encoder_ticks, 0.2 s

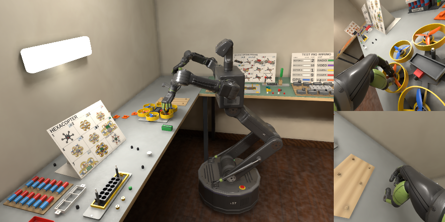R joints 92 85 -63 124 75 -93 54, 399 -393 1009, 1 0 -100, 94 -34 1, 11, tips 17 29 106, 18 65 108, 6 44 74, -10 40 66, -21 39 59. L joints 112 9 -115 98 -97 98 -40, 479 72 884, 3 5 -100, -55 -83 -6, 11, tips 15 -31 124, 24 -55 126, 7 -60 126, -10 -40 66, -22 -39 59. Torso joints 313. Base. Camera 311 1711 1590, 9 -91 -39, -99 -7 -8
3092,3020,1335,3456,2900,989,2665,11,17,29,106,18,65,108,6,44,74,-10,40,66,-21,39,59,3318,2150,742,3165,945,3165,1597,11,15,-31,124,24,-55,126,7,-60,126,-10,-40,66,-22,-39,59,313,0,0,2048

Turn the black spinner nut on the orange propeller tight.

3093,3019,1336,3457,2900,987,2666,10,17,29,106,17,65,108,6,44,73,-10,40,66,-21,39,59,3341,2218,730,3279,834,3064,1460,8,16,-33,124,23,-53,126,7,-59,126,-10,-40,66,-21,-39,59,312,0,0,2048
